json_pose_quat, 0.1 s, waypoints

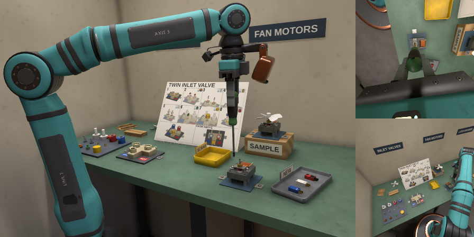R 387 -304 259, 0 0 -100, 97 25 0, 31. Camera -300 -704 411, 72 65 -24, 66 -75 -7
{"arm": {"position": [0.387, -0.304, 0.259], "rotation": [0.001, -0.611, -0.792, 0.002], "gripper": 0.031}}

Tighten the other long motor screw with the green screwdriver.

{"arm": {"position": [0.387, -0.307, 0.263], "rotation": [0.001, -0.451, -0.893, 0.002], "gripper": 0.022}}
